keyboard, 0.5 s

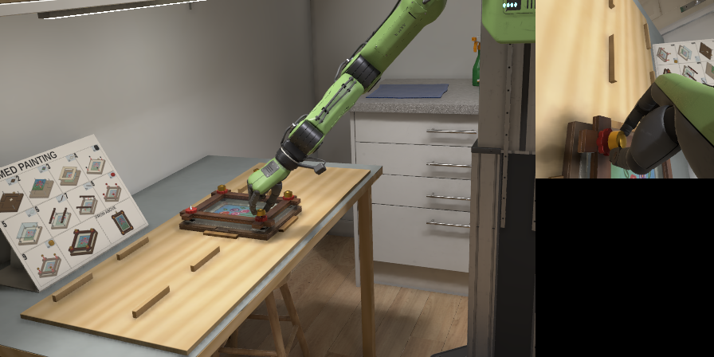R -59 563 1525, -23 90 37, -85 0 -52, 8, tips 16 31 124, 15 64 125, 7 45 63, -10 43 55. Base. Camera 648, -2 30 95, 100 7 0

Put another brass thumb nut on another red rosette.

> a3 w1 x8 thumb -2 0 0
